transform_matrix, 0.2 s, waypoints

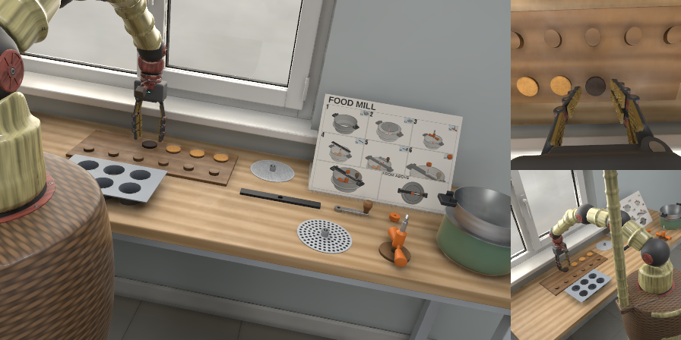R 713 380 53, -1 -1 -100, -47 89 0, 63. Base. Camera -222 -603 668, 76 46 -47, 57 -81 13
matrix: -0.885 -0.465 -0.014 0.713 -0.465 0.885 -0.009 0.380 0.017 -0.001 -1.000 0.053; gripper: 0.063
base: 0.000 0.000 0.000

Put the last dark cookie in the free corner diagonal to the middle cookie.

matrix: -0.885 -0.465 -0.005 0.714 -0.465 0.885 -0.004 0.381 0.006 -0.002 -1.000 0.049
